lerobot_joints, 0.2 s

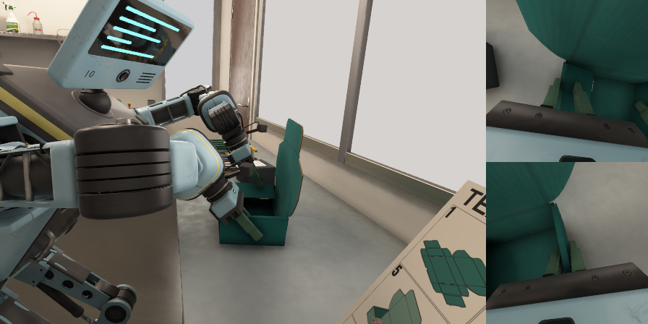R joints 142 32 -106 123 54 -81 101, 555 -113 33, 67 -4 -74, -6 -100 0, 14. L joints 149 31 -103 112 76 -75 81, 573 105 83, 52 -2 -85, -4 -100 0, 26. Torso joints 250. Base. Camera 497 -709 351, 3 97 -25, 100 -2 5
{"right_j1.pos": 141.7, "right_j2.pos": 31.8, "right_j3.pos": -106.3, "right_j4.pos": 123.4, "right_j5.pos": 53.6, "right_j6.pos": -81.5, "right_j7.pos": 100.8, "right_grip.pos": 12, "left_j1.pos": 149.1, "left_j2.pos": 31.4, "left_j3.pos": -103.4, "left_j4.pos": 112.0, "left_j5.pos": 76.2, "left_j6.pos": -75.3, "left_j7.pos": 81.0, "left_grip.pos": 24, "t1.pos": 250.0, "forward.pos": 0.0, "left.pos": 0.0, "turn_left.pos": 0.0}

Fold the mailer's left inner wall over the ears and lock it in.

{"right_j1.pos": 141.4, "right_j2.pos": 31.7, "right_j3.pos": -106.6, "right_j4.pos": 123.5, "right_j5.pos": 52.8, "right_j6.pos": -81.5, "right_j7.pos": 101.2, "right_grip.pos": 12, "left_j1.pos": 149.0, "left_j2.pos": 31.6, "left_j3.pos": -103.2, "left_j4.pos": 111.6, "left_j5.pos": 77.0, "left_j6.pos": -75.4, "left_j7.pos": 80.2, "left_grip.pos": 46, "t1.pos": 250.0, "forward.pos": -0.1, "left.pos": 0.0, "turn_left.pos": 0.0}
